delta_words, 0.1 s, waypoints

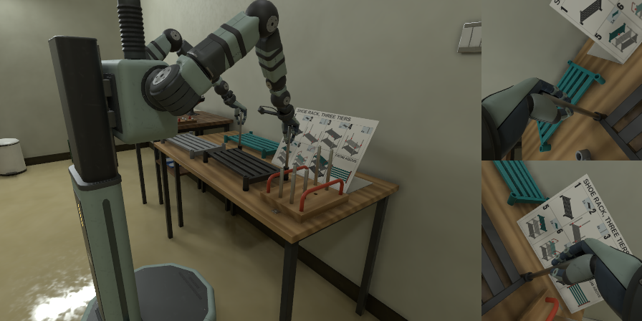R 194 276 1041, 0 100 0, 65 0 76, 4, tips 12 30 104, 20 44 105, 5 49 105, -9 36 47. L 1 264 1349, 1 100 3, -87 2 -49, 5, tips 12 -29 105, 20 -48 106, 6 -45 105, -8 -36 47. Base. Camera 1147, 0 33 94, 100 -1 0

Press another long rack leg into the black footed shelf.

R down 8 near 2 tipaway 0 close 4t499507498i499498499m500494497r500500500 L left 2 down 12 away 6 tipaway 0 close 5t502489496i499507497m499503499r500501500 B500500500
